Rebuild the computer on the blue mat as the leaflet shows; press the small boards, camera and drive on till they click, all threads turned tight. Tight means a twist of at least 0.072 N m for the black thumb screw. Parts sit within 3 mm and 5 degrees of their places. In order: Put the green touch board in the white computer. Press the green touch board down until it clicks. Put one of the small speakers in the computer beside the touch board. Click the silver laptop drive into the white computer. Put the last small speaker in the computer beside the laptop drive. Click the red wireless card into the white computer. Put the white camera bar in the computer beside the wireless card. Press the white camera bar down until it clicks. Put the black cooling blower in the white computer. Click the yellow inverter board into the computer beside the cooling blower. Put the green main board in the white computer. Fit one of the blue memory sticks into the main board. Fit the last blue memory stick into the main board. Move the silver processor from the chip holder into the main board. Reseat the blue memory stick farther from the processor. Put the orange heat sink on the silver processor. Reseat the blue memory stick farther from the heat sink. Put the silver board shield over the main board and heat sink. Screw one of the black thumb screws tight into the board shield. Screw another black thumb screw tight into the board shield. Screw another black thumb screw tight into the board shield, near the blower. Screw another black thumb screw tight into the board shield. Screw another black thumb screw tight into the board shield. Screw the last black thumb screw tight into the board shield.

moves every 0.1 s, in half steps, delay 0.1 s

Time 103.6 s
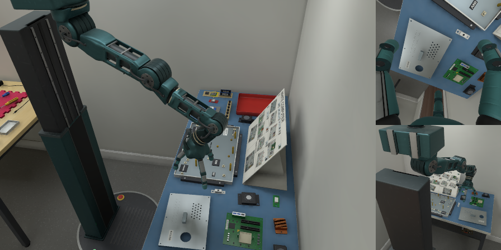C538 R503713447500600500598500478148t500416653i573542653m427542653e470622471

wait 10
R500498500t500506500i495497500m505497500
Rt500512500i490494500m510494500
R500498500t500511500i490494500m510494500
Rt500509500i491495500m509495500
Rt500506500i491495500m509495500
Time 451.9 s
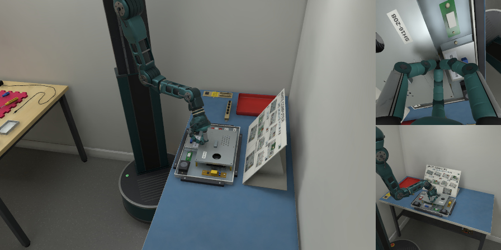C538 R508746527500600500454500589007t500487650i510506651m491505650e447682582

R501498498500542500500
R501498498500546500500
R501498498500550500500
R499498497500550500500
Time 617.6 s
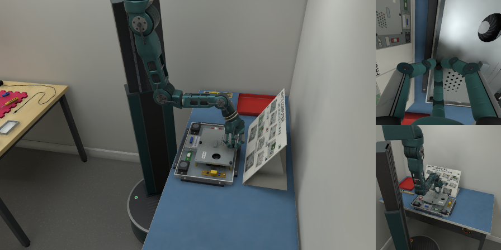C538 R547746518500600499419501558011t500487652i512507652m488507653e468684540

R501498498500614500500t500510495i488493493m513493492
R501498498498620499500t500510495m513492492
R501498498498622499500
R501498498500624500500t500507497i492495496m509494495
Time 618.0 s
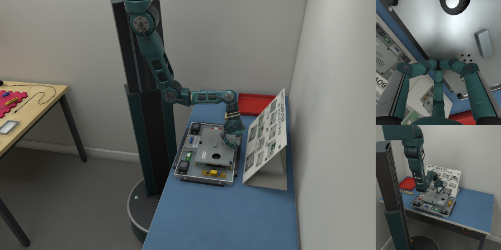C538 R547746518500600500480500598008t500488651i510506651m489506651e478682541

R501498498500624500500t500502499i498499499m503498499
R501498498502602501500t500499500i501500500m499500500
R501498498501518503500t500498500i501501500m499501500
R500498500501432503500t500498500i501501500m498501500
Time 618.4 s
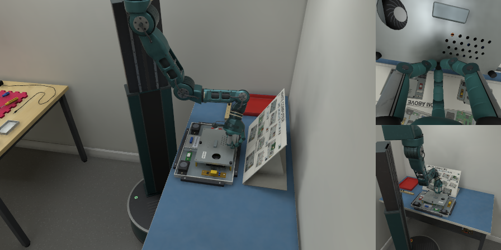C538 R547746518501600499558500581010t500487651i511507651m489507652e492676539

R499500502502384501500t500497500i501500499m498501500
R497500501500376500500t500497500i501501499m497502500
R498500499500376500500
R500500500500378500500t500498500i502501500m498501500
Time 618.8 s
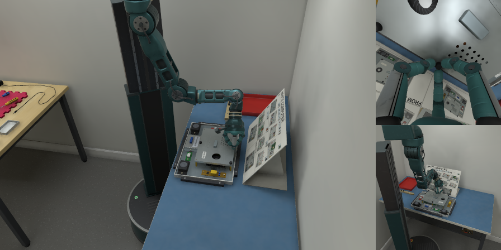C538 R547746518499600500499500600015t500484651i513508651m487508652e482680541

R500500500501382498500t500498501i503502501m498501501
R500500500501390498500t500499501i502501502m500500501
R500500500501420496500t500503501i499499502m503498501
R503500499501454496500
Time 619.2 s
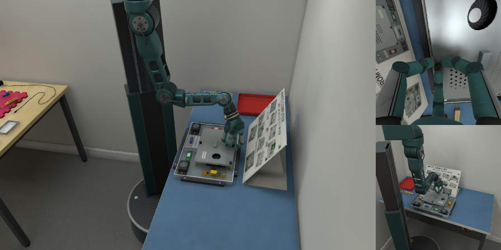C538 R547746518499600499426499567020t500482652i516509652m484509652e469683540

R500500500501488498500t500505500i496497500m504497500
R500500500500510500500t500502500i497498499m503498499
R499500502500546500500t500504498i493496496m507496496
R499502502500580500500t500508496i489494494m512493493
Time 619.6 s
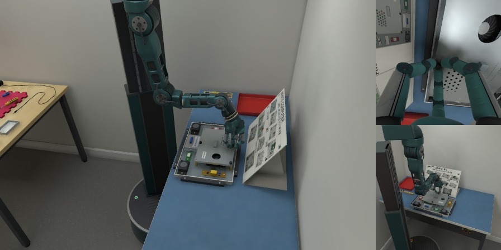C538 R547746518500600499416500554012t500486652i513507653m487507653e468684540

R500500500500606500500t500506496i492495495m509495494
R501500498500616500500t500507496m510494494
R503500499500622500500t500508496i491495495m511493494
R503498499498624499500t500509496i490494494m513492493
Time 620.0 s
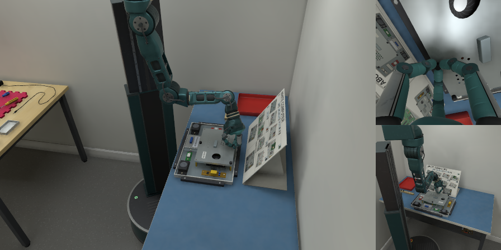C538 R547746518500600500467500595008t500487651i510506651m489506652e476682541

R501498498500626500500t500504498i495497497m506496497
R501498498500624500500t500499500i499500500m499500500
Ri501500500m499501500
R501498498499480502500t500498500i501501500m498501500
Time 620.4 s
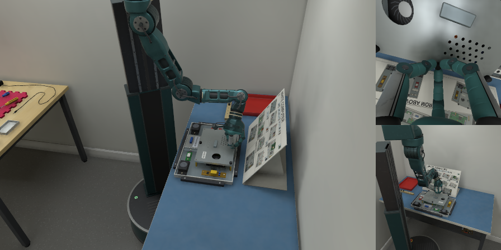C538 R547746518501600499552500586009t500487651i511506651m489507652e491677539

R500500500502406501500t500498500i501500499m498501500
R497500501502378501500t500497500i501501499m497502500
R498500499500376500500
R500500500500374500500t500498500i502501500m498501500
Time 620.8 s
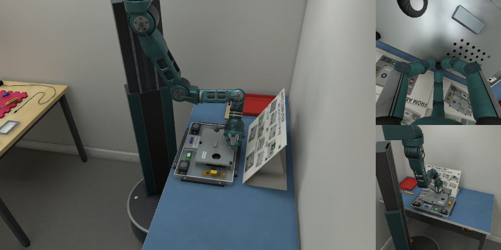C538 R547746518500600500513500599014t500484651i513507651m486508652e484680540

R500500500500378500500t500498501i503502501m498501500
R500500500501386498500t500497501m498501500
R500500500501400498500t500502501i499499502m503499501
R500500500500434496500t500504500i498499501
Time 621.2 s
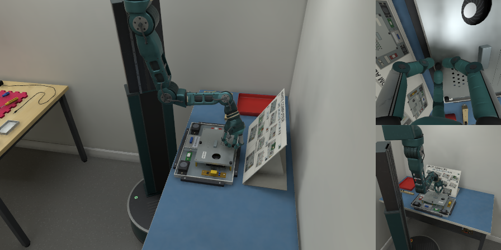C538 R547746518499600500434499575020t500482652i515509651m484509652e471683540

R500500500500466496500i497498500
R500500500501488498500t500501500m502499499
Rt500504498i493496497m507496496
Rt500509496i488493494m512493493
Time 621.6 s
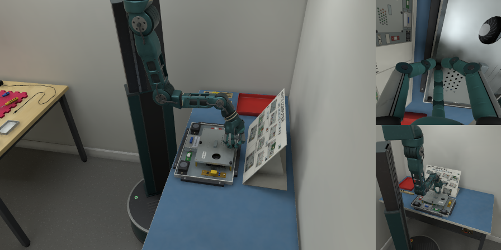C538 R547746518500600499414501550014t500485652i513508652m487508653e467684540

Rt500512494i485492491m515491491
R500500500500502500500t500507497i491495495m511494494
R500498500500508500500
R500498500500526500500
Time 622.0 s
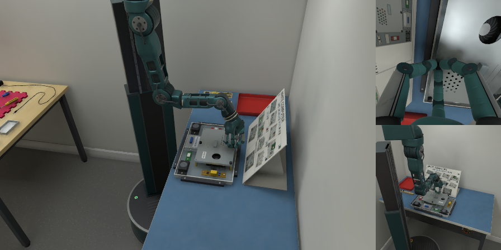C538 R547746518500600499414501551008t500488651i510506651m489507652e467684540

R500500500502560501500
R500500500502592501500
R500500500500610500500i491495495
R500500500498620499500t500508496i489494494m513493493
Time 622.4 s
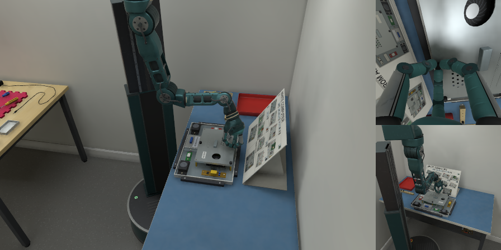C538 R547746518500600500447500585008t500488651i510506651m489507652e471683540

R502500501500622500500t500509495i488493492m514492491
R503500499500624500500t500508496i489494494m512493493
R503500499500624500500t500503499i496498498m505497498
R501498498500612500500t500499500i501500500m499500500
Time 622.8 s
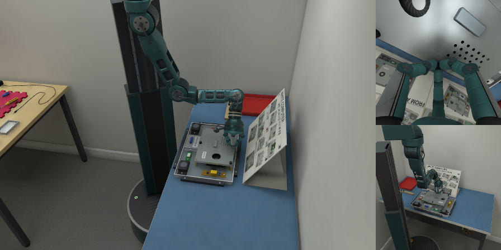C538 R547746518501600499530500595008t500488651i510506651m489506651e485679540

R501498498502536501500t500498500m499501500
R501500498501446503500t500498500i501501500m498501500
R500502500501390503500t500497500i501500499m498501500
R497500501500378500500t500496500i502501499m496502500
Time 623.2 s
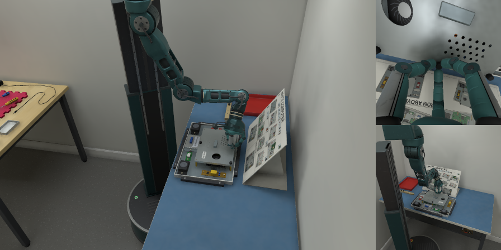C538 R547746518500600500536501593013t500486651i513507652m487507652e490677540

R497500501500376500500t500497500i502501499
R500500500500376500500
R501500498501382498500t500498501i503502501
R500500500501388498500i503502502m499501501
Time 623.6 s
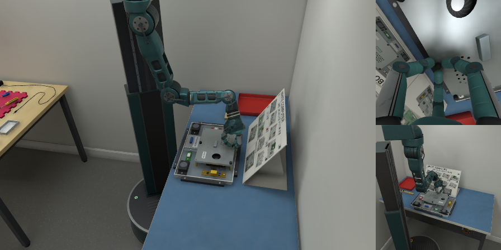C538 R547746518499600499452500588019t500482651i515508651m484509652e475682541

R500500500501414498500t500503501i499499502m503498501
R503498499501448498500
R500500500501482498500t500504500i496498500m504498500
R500500500501504498500t500501500i498499499m501499499
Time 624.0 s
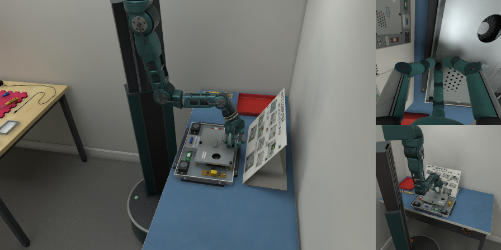C538 R547745518500600499414500552016t500485652i515509653m486508653e468684540

R499502502501538498500t500504498i494496497m506496497
R499500502502574501500t500508496i489494494m512493494
R500500500500600500500t500513494i484491491m517490491
R501500498500616500500i487493492m515491491
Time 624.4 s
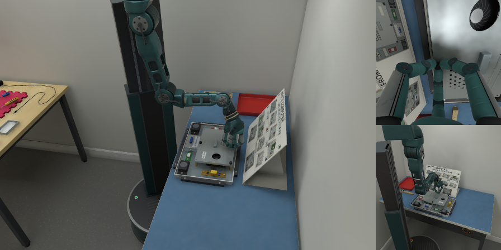C538 R547746518500600500437500578009t500487651i510506651m489506652e469683540

R503498499498622499500i488493493
R503498499500624500500
R503498499500624500500t500506497i493496496m509495495
R501498498500624500500t500501499i499499499m502499499
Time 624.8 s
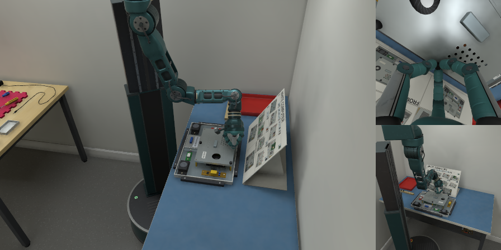C538 R547746518501600500517500599008t500488651i510506651m489506652e482680541

R501498498499588502500t500499500i501500500m499500500
R501498498501498503500t500499500m499501500
R500500500502418501500t500498500i501500499m498501500
R497500501502382501500t500497500i501500499m497502500
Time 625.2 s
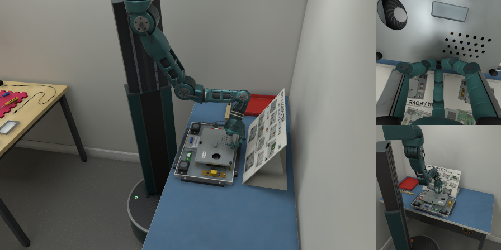C538 R547746518500600499547501588012t500486652i512507652m488507652e492676539

R498500499500376500500t500496500i502501499m496502500
R500500500500376500500
R500502500500380500500t500498500i503501501m498501500
R500502500501384498500t500498500i503502501m498501500
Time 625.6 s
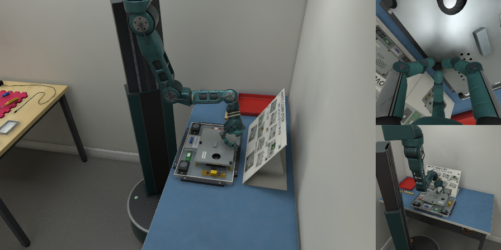C538 R547746518499600500463500593018t500482652i514508651m484509652e477682541

R500500500501396498500t500501501i501501502m501499501
R500498500501428498500t500503501i498499502m503498501
R500498500501462496500i497498501
R500500500501492498500t500505500i495497500m505497500
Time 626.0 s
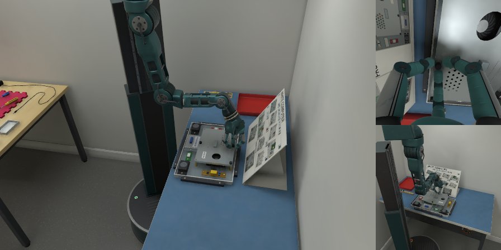C538 R547745518499600499416500554018t500483653i515509653m485509653e468683540

R500502500500516500500t500503499i496498498m504498498
R500502500500552500500t500507497i492495495m509495495
R500502500500586500500t500508496i490494494m511493493
R500500500500608500500
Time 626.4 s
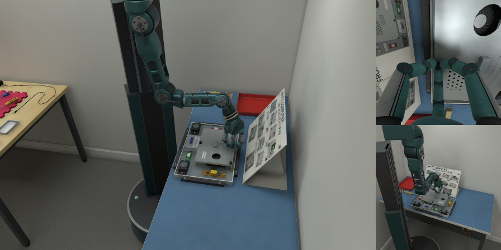C538 R547746518500600500429500570009t500487652i510506651m488507652e469683540

R502498501500618500500t500509495i490494494m512493493
R503498499500624500500t500511495i488493494m514492492
R503498499500624500500t500510495i489493493
R503498499500624500500t500504498i495497497m506496497
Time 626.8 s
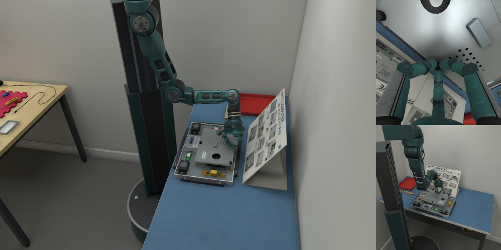C538 R547746518500600500504500600008t500488651i510506651m489507652e480681541

R503498499500620500500t500499500i500500499m499500500
R501498498500554500500t500498500i501501500m499501500
R501498498500462500500t500498500i501501500m498501500
R500500500502398501500t500497500i501500499m498501500
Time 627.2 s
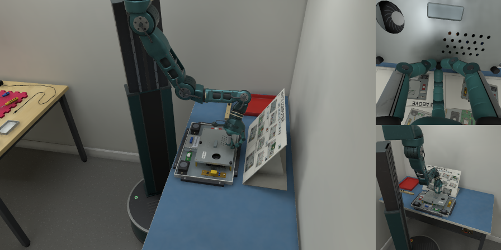C538 R547746518500600499556500583012t500486652i512507652m488507652e493676539

R498500499499378502500t500496500i502501499m496502500
R498500499500376500500i502501499
R499500502500376500500t500498500i502501500
R500500500501380498500t500498500i502501501
